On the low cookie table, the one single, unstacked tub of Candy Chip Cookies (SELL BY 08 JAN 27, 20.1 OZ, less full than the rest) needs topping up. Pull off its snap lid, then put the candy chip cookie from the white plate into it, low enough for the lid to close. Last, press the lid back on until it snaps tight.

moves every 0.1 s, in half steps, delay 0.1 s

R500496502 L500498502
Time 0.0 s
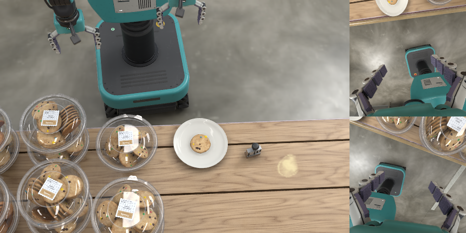C562 R420776459500600500401500485116e413671555 L504770480500600500401500485116e500670579

R500502502 L500502502
R500516502e501518496 L500516502e501518496
R500536502e501536494 L500534502e501536496
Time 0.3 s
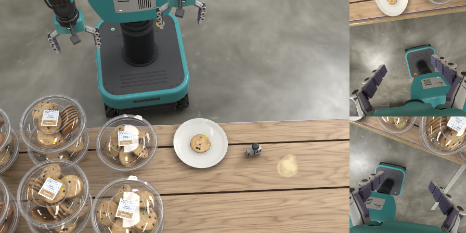C562 R420776459500600500401500485116e413671555 L504771480500600500401500485116e500670579

R502552502e501552494 L500552502e501550496
R502556502e501554494 L500556502e501554494
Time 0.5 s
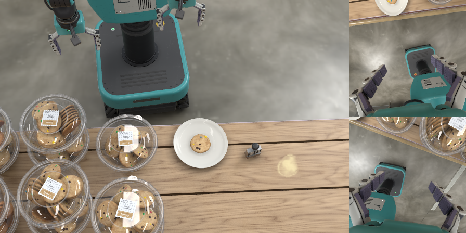C562 R420779459500600500401500485116e413673555 L504773480500600500401500485116e500672578

R502552502e501554496 L502554502e501552496
R500540502e500552500 L502540502e500552500
